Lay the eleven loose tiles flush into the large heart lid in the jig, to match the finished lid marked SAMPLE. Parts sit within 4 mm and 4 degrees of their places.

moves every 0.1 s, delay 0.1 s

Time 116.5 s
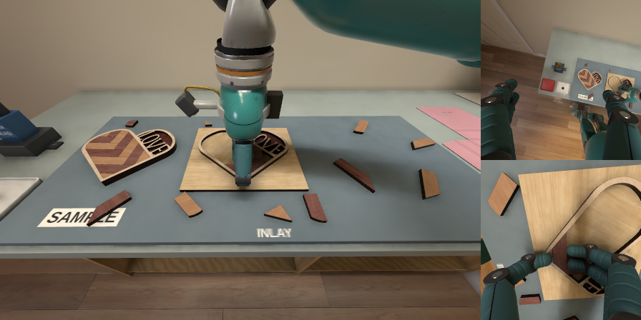C545 R501553297501600501501499600027t500476630i512520631m488520631e573501279 L392436281494591541599499517126t500575645i512426647m488426647e368429206 E500545

Rt500499499i500503499
hold
hold
Rm500500499
R501498500
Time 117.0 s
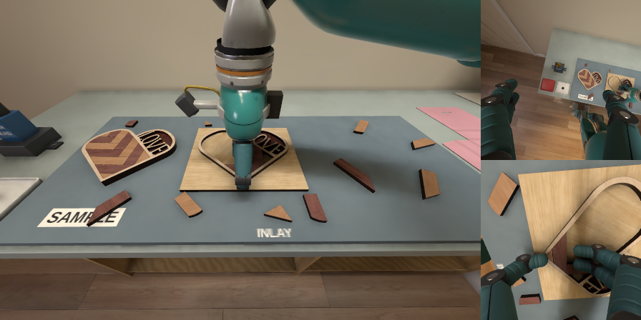C545 R501553297501600501501499600034t500474629i512525630m488525631e573501279 L392436281494591541599499517126t500575645i512426647m488426647e368429206 E500545

R502493498501495500500
R503488496502489501500
R504488494504481502500
R505491492506474503500
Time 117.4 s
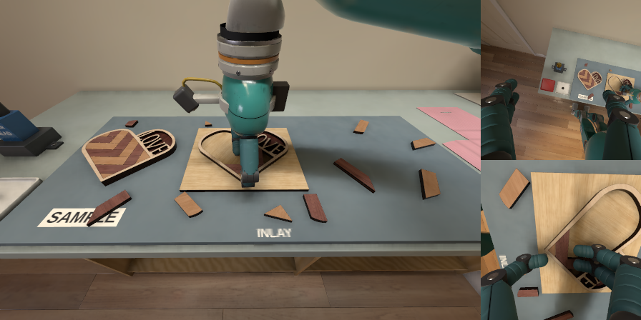C545 R503549295499600505484495599034t500474629i512525630m488525630e577499280 L392436281494591541599499516126t500575645i512426647m488426647e368429206 E500545

R506494491508468503500
R507496490510465502500
R506497491510464500500
R506498491510464499500
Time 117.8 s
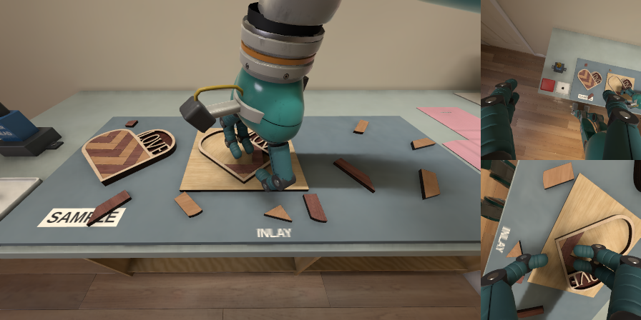C545 R505547291491598516438482576034t500474629i512525630m488525630e585495279 L392436281494591541599499516126t500575645i512426647m488426647e368429206 E500545

R506499491510463497500e515484501
R506499490509462495500
R506500491507463493500
R506501491505463492500
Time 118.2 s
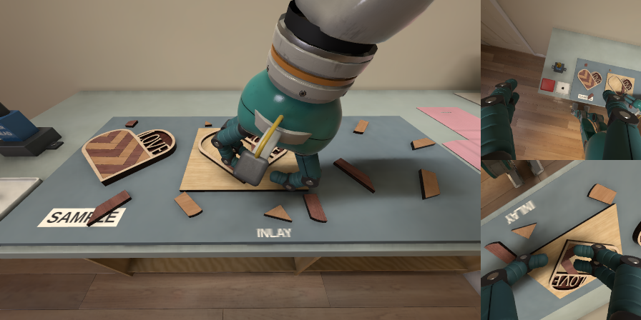C545 R508547288486596523406480528034t500474629i512525630m488525630e590488280 L392436281494591541599499517126t500575645i512426647m488426647e368429206 E500545

R505501491503463491500
R506502491502463491500
R505502492501464491500
R505502492500464490500
